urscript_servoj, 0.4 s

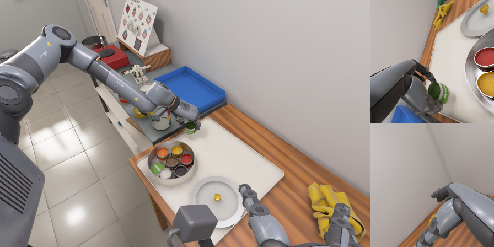R joints 28 66 -4 127 -128 61 -73, 563 -125 1261, 49 76 -43, 84 -54 -1, 96, tips 17 -13 122, 29 106 123, 6 107 125, -18 107 121. L joints 39 92 -80 107 25 -17 49, 550 409 900, 13 22 -97, -91 42 -3, 27, tips 16 -15 123, 26 -73 125, 6 -44 67, -13 -40 59. Torso joints 727. Base. Camera 411 -214 1543, 13 70 -70, 97 -23 -5
servoj([0.4894, 1.1521, -0.0631, 2.2102, -2.2390, 1.0657, -1.2685]) # right
rq_move(0) # right
set_thumb([0.017, -0.013, 0.122]) # right
set_index([0.029, 0.106, 0.123]) # right
set_middle([0.006, 0.107, 0.125]) # right
set_ring([-0.018, 0.107, 0.121]) # right
servoj([0.6879, 1.6020, -1.3896, 1.8685, 0.4352, -0.2880, 0.8549]) # left
rq_move(183) # left
set_thumb([0.016, -0.015, 0.123]) # left
set_index([0.026, -0.073, 0.125]) # left
set_middle([0.006, -0.044, 0.067]) # left
set_ring([-0.013, -0.040, 0.059]) # left
set_torso([0.727])
set_base([0.000, 0.000, 0.0000])

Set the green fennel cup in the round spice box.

servoj([0.7959, 1.7500, -1.5550, 2.0513, 0.5318, -0.1112, 0.5601]) # left
rq_move(223) # left
set_thumb([0.018, -0.029, 0.122]) # left
set_index([0.025, -0.059, 0.122]) # left
set_middle([0.006, -0.044, 0.064]) # left
set_ring([-0.013, -0.041, 0.057]) # left
set_base([0.000, 0.000, 0.0002])
